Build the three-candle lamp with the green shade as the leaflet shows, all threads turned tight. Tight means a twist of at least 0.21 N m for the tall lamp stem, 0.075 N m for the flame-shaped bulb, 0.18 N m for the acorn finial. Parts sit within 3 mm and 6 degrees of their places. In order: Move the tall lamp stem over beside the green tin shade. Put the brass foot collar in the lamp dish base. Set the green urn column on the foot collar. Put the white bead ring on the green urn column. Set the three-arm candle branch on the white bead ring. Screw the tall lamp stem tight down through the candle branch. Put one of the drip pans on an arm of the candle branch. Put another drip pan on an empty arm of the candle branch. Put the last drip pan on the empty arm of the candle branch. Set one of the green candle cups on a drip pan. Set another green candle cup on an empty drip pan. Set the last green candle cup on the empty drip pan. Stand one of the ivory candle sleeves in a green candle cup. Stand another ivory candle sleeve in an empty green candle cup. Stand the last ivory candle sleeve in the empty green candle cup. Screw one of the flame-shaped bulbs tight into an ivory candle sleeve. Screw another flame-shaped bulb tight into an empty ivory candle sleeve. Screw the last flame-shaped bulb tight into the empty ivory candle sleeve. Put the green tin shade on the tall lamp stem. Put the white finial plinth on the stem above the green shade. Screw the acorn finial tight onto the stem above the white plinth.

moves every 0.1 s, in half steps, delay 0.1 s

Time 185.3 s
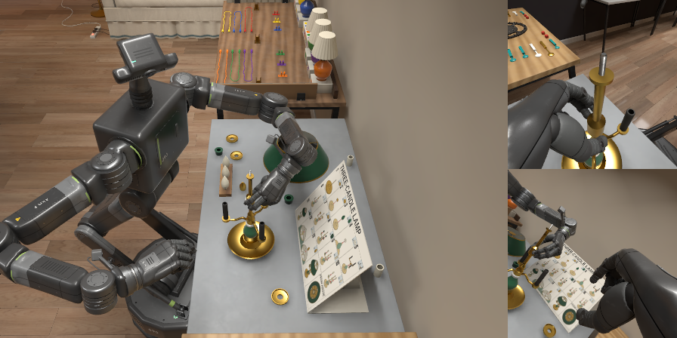C544 R457717392552576539560435546027t515517624i515576626m507544574r490541566l479539559e349699387 L497744468442579519531501595038t516479624i524426625m506426625r490459559l478460553e517717555

L501498502500496500500l500500503
L501498502500492500500r500500502l501500502
L500498504500480500500r500500502
L501498506501466502500r500500502
L500498509501458502500l500500501
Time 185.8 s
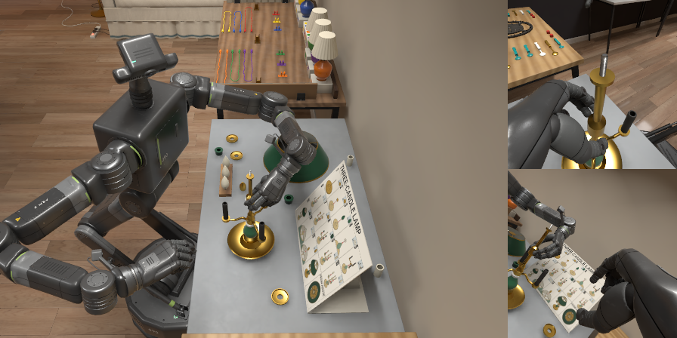C544 R457717392552576539560435546027t515517624i515576626m507544574r490541566l479539559e349699387 L497743467441579515524500597040t515481624i524426625m506425625r490460565l479461559e516717558

L500498509500460500500
L498500505500472500500
L501500502500486500500
hold
L501498502
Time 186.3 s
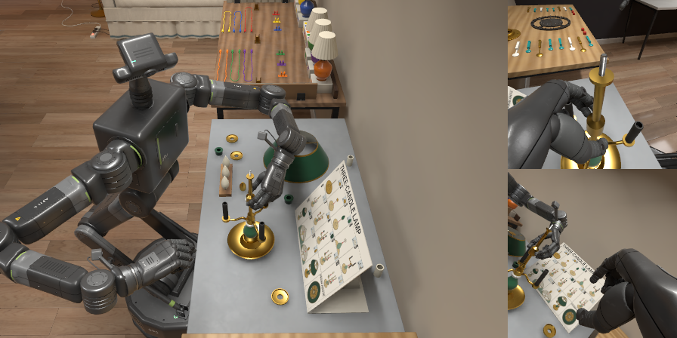C544 R457717392552576539560435546027t515517624i515576626m507544574r490541566l479539559e349699387 L497743468439579498496500600040t515481624i524426625m506425625r490460566l478461559e515717569

hold
hold
hold
Lt500494500i500505500m500505500
L502498504t500489500i500511500m500511500
Lt499488500i500511500m500512500
